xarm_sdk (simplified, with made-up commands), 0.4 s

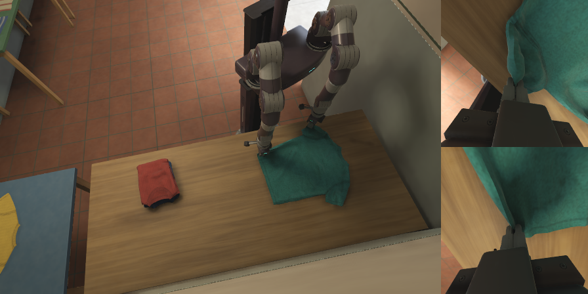R 259 -295 823, 0 0 -100, 92 -40 0, 5. L 295 37 860, 0 0 -100, 32 -95 0, 6. Base. Camera 641 -725 2073, -40 19 -90, 56 83 -7
right.set_servo_cartesian([259.4, -295.1, 823.1, -179.9, -0.1, 66.4])
right.set_gripper_position(42)
left.set_servo_cartesian([295.2, 36.6, 859.7, 179.8, -0.1, 18.8])
left.set_gripper_position(55)
base.move(0.0, 0.0, 0.0)

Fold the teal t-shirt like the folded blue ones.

right.set_servo_cartesian([264.6, -296.8, 831.5, -180.0, -0.1, 66.5])
right.set_gripper_position(59)
left.set_servo_cartesian([316.0, 26.4, 892.2, 179.8, -0.2, 29.7])
left.set_gripper_position(66)
base.move(0.1, -0.1, 0.0)
